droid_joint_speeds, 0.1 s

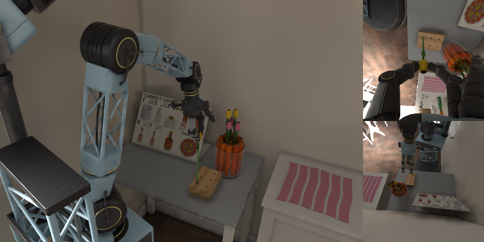R joints 18 6 29 117 -17 57 -1, 577 26 1069, 8 -19 -98, 93 36 1, 18, tips 0 -22 176, 30 116 164, 0 19 178, -30 116 164. Torso joints 414. Base. Camera -316 -678 1806, 64 57 -51, 68 -74 2

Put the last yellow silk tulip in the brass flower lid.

[0.00, 0.00, 0.00, 0.00, 0.00, 0.00, 0.00, 0.98, 0.000, 0.000, 0.000, 0.000, -0.018, 0.002, 0.000, 0.000, 0.000, 0.000, -0.018, 0.016, 0.000, 0.000, 0.000, 0.00]
